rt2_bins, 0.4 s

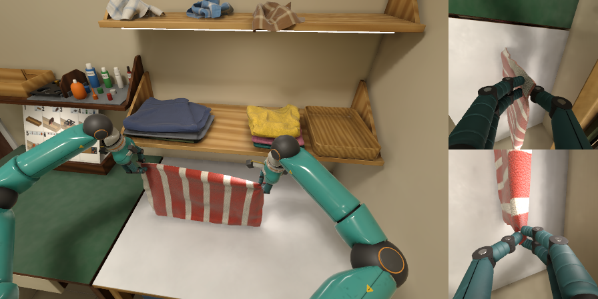R 611 -260 1036, 37 14 -92, 93 0 38, 0, tips 0 -10 145, 12 4 146, -12 3 146. L 606 177 1066, 37 -14 -92, 93 0 38, 0, tips 0 10 147, 12 -6 147, -12 -6 147. Base. Camera 38 -206 1601, 79 12 -60, 14 -99 -1

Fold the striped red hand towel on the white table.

0 108 128 108 129 152 128 255 128 128 128 128 128 128 128 128 128 108 128 108 128 153 128 255 128 128 128 128 128 128 128 128 128 128 128 128
